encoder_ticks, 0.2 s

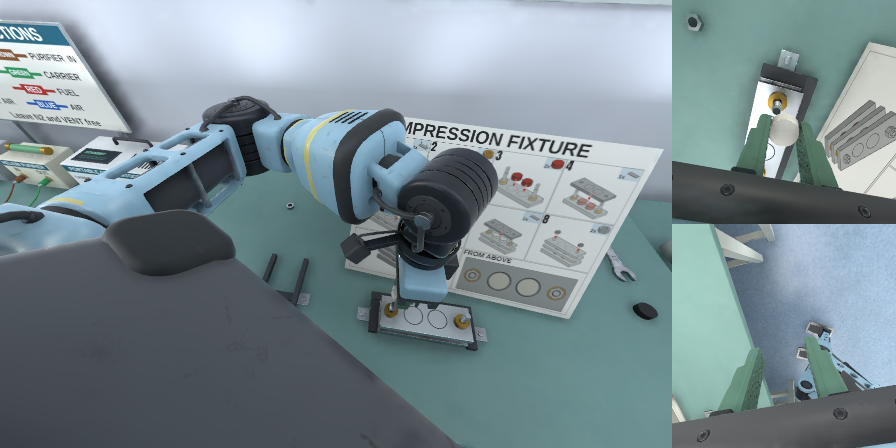R joints 127 85 -84 134 101 -101 -69, 340 -371 171, 1 -1 -100, -87 -49 -1, 41. L joints 108 28 -80 122 -94 100 35, 384 78 96, 0 1 -100, 85 52 0, 26. Torso joints 393. Base. Head 39 50. Camera 180 48 472, 50 40 -76, 62 -78 0
3496,3019,1098,3577,3195,903,1262,41,3279,2365,1141,3440,974,3182,2444,26,393,0,0,2048,2487,2614

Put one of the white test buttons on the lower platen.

3496,3018,1098,3578,3196,903,1263,41,3260,2311,1115,3390,932,3161,2424,0,393,0,0,2048,2487,2614
